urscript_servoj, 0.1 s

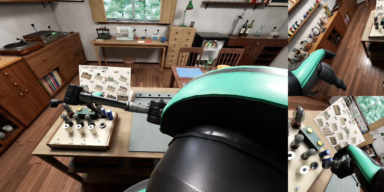R joints 38 26 -41 99 3 -110 64, 507 -219 210, -13 -16 -98, 77 -64 0, 21, tips 15 28 124, 23 63 125, 7 65 125, -10 43 56, -22 42 51. L joints 10 62 46 127 78 -116 17, 311 414 494, 0 0 -100, -100 0 0, 96, tips 15 12 123, 21 -106 124, 4 -106 125, -13 -107 122, -28 -104 102. Torso joints 374. Base. Head -50 40. Camera 64 -64 660, 47 -58 -66, -77 -64 2
servoj([0.6636, 0.4572, -0.7073, 1.7218, 0.0522, -1.9178, 1.1223]) # right
rq_move(200) # right
set_thumb([0.015, 0.028, 0.124]) # right
set_index([0.023, 0.063, 0.125]) # right
set_middle([0.007, 0.065, 0.125]) # right
set_ring([-0.010, 0.043, 0.056]) # right
set_little([-0.022, 0.042, 0.051]) # right
servoj([0.1660, 1.0798, 0.8092, 2.2244, 1.3589, -2.0172, 0.2972]) # left
rq_move(0) # left
set_thumb([0.015, 0.012, 0.123]) # left
set_index([0.021, -0.106, 0.124]) # left
set_middle([0.004, -0.106, 0.125]) # left
set_ring([-0.013, -0.107, 0.122]) # left
set_little([-0.028, -0.104, 0.102]) # left
set_torso([0.374])
set_base([0.000, 0.000, 0.0000])
set_head([-0.8759, 0.7062])

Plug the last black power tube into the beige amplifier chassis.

servoj([0.6408, 0.4085, -0.7351, 1.6370, 0.0063, -1.8670, 1.1821]) # right
rq_move(239) # right
set_thumb([0.018, 0.062, 0.109]) # right
set_index([0.021, 0.046, 0.118]) # right
set_middle([0.005, 0.047, 0.117]) # right
set_ring([-0.010, 0.044, 0.056]) # right
set_little([-0.021, 0.041, 0.051]) # right
servoj([0.1666, 1.0797, 0.8098, 2.2257, 1.3606, -2.0181, 0.2990]) # left
set_base([0.000, 0.000, -0.0004])
